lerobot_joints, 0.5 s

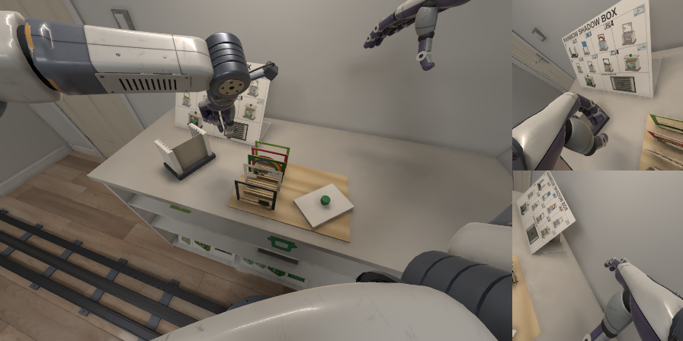R joints 126 75 -82 96 90 -97 21, 479 -441 346, 0 0 -100, 100 0 0, 96, tips 15 -37 106, 21 130 107, 4 130 108, -12 131 104, -31 125 84. L joints 118 8 -103 93 80 -85 99, 550 -48 179, 1 0 -100, -97 -24 -1, 21, tips 15 -29 125, 24 -64 125, 6 -65 125, -10 -40 66, -22 -39 59. Torso joints 581. Base. Camera 125 -22 471, 64 -18 -75, -26 -96 0
{"right_j1.pos": 126.3, "right_j2.pos": 75.0, "right_j3.pos": -82.4, "right_j4.pos": 95.7, "right_j5.pos": 90.3, "right_j6.pos": -96.8, "right_j7.pos": 20.8, "right_grip.pos": 100, "right_thumb_x.pos": 15.3, "right_thumb_y.pos": -36.6, "right_thumb_z.pos": 106.3, "right_index_x.pos": 21.2, "right_index_y.pos": 129.8, "right_index_z.pos": 107.1, "right_middle_x.pos": 3.9, "right_middle_y.pos": 130.4, "right_middle_z.pos": 107.7, "right_ring_x.pos": -12.4, "right_ring_y.pos": 130.6, "right_ring_z.pos": 104.3, "right_little_x.pos": -30.6, "right_little_y.pos": 124.7, "right_little_z.pos": 83.8, "left_j1.pos": 117.9, "left_j2.pos": 7.9, "left_j3.pos": -103.1, "left_j4.pos": 93.4, "left_j5.pos": 80.0, "left_j6.pos": -84.7, "left_j7.pos": 98.9, "left_grip.pos": 21, "left_thumb_x.pos": 15.1, "left_thumb_y.pos": -29.0, "left_thumb_z.pos": 124.6, "left_index_x.pos": 24.0, "left_index_y.pos": -64.3, "left_index_z.pos": 125.1, "left_middle_x.pos": 6.1, "left_middle_y.pos": -65.0, "left_middle_z.pos": 125.4, "left_ring_x.pos": -9.6, "left_ring_y.pos": -40.0, "left_ring_z.pos": 65.8, "left_little_x.pos": -21.6, "left_little_y.pos": -38.5, "left_little_z.pos": 59.4, "t1.pos": 581.4, "forward.pos": 0.0, "left.pos": 0.0, "turn_left.pos": 0.0}

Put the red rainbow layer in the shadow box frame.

{"right_j1.pos": 126.3, "right_j2.pos": 75.0, "right_j3.pos": -82.4, "right_j4.pos": 95.9, "right_j5.pos": 90.3, "right_j6.pos": -96.8, "right_j7.pos": 21.0, "right_grip.pos": 100, "right_thumb_x.pos": 15.4, "right_thumb_y.pos": -36.7, "right_thumb_z.pos": 106.5, "right_index_x.pos": 21.1, "right_index_y.pos": 129.3, "right_index_z.pos": 106.7, "right_middle_x.pos": 4.1, "right_middle_y.pos": 130.9, "right_middle_z.pos": 107.5, "right_ring_x.pos": -12.7, "right_ring_y.pos": 130.9, "right_ring_z.pos": 104.4, "right_little_x.pos": -30.2, "right_little_y.pos": 124.5, "right_little_z.pos": 84.0, "left_j1.pos": 117.9, "left_j2.pos": 7.9, "left_j3.pos": -103.0, "left_j4.pos": 93.4, "left_j5.pos": 80.0, "left_j6.pos": -84.7, "left_j7.pos": 98.8, "left_grip.pos": 22, "left_thumb_x.pos": 15.5, "left_thumb_y.pos": -28.9, "left_thumb_z.pos": 124.9, "left_index_x.pos": 23.6, "left_index_y.pos": -64.0, "left_index_z.pos": 125.6, "left_middle_x.pos": 6.1, "left_middle_y.pos": -65.0, "left_middle_z.pos": 125.3, "left_ring_x.pos": -9.8, "left_ring_y.pos": -40.3, "left_ring_z.pos": 65.3, "left_little_x.pos": -21.5, "left_little_y.pos": -38.6, "left_little_z.pos": 59.4, "t1.pos": 581.4, "forward.pos": 33.5, "left.pos": 51.8, "turn_left.pos": -9.5}
